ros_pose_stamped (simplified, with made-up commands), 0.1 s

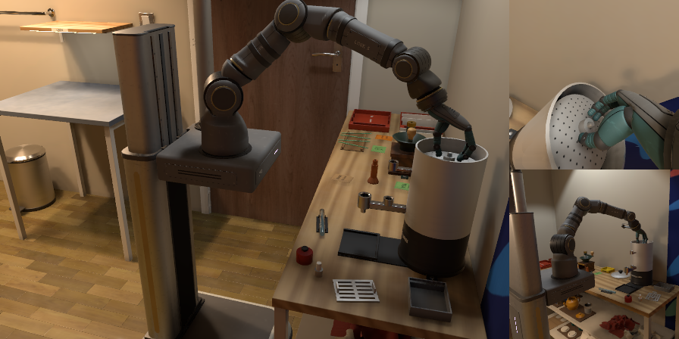R 630 -83 278, 0 -3 -100, 97 -25 1, 31, tips 12 17 104, 20 61 105, 6 61 105. Base. Camera 500 -1077 661, -28 86 -42, 95 31 -1
pose: {position: {x: 0.6295, y: -0.0833, z: 0.2775}, orientation: {x: 0.791, y: 0.612, z: -0.010, w: 0.014}}
gripper: {position: 0.0311}
thumb: {thumb_x: 0.0123, thumb_y: 0.0173, thumb_z: 0.1044}
index: {index_x: 0.0198, index_y: 0.0607, index_z: 0.1049}
middle: {middle_x: 0.0056, middle_y: 0.0613, middle_z: 0.1048}
base: {forward: 0.0000, left: 0.0000, turn_left: 0.000}

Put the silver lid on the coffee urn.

pose: {position: {x: 0.6336, y: -0.0625, z: 0.3152}, orientation: {x: 0.788, y: 0.615, z: -0.007, w: 0.010}}
gripper: {position: 0.0471}
thumb: {thumb_x: 0.0131, thumb_y: 0.0098, thumb_z: 0.1044}
index: {index_x: 0.0198, index_y: 0.0690, index_z: 0.1049}
middle: {middle_x: 0.0056, middle_y: 0.0696, middle_z: 0.1048}
base: {forward: 0.0002, left: -0.0002, turn_left: 0.000}
